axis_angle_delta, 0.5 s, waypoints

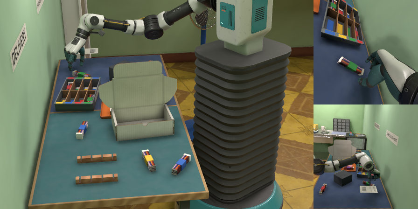R 549 -540 53, 5 -7 -100, 94 33 2, 38, tips 15 10 124, 15 83 125, 7 43 72, -10 40 63, -22 40 57. Base. Camera 1439 1327 881, -53 -72 -46, -80 60 -1

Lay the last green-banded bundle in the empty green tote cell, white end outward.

position: 0.3 -1.0 0.4; rotation: 0.94 0.26 0.20 4.5; gripper: 3.8; thumb: 0.0 0.1 0.0; index: 0.0 0.1 0.0; middle: 0.0 0.0 0.2; ring: 0.0 0.0 0.2; little: 0.0 0.0 0.1
base: 0.0 0.0 0.0
